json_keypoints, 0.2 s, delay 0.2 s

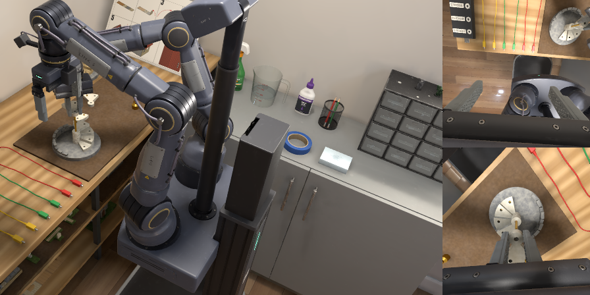R 451 -2 1014, 0 0 -100, 58 81 0, 22. L 302 219 1246, 0 0 -100, 0 -100 0, 110. Base. Camera -359 936 1983, 24 -71 -66, -89 -43 14
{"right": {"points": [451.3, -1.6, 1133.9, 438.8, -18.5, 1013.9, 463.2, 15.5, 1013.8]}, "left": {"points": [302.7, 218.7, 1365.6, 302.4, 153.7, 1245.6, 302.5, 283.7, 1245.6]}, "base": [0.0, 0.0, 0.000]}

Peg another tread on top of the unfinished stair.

{"right": {"points": [452.0, -2.4, 1109.6, 445.6, -10.8, 989.6, 457.4, 5.9, 989.6]}, "left": {"points": [302.6, 218.9, 1365.5, 302.5, 153.9, 1245.6, 302.6, 283.9, 1245.5]}}
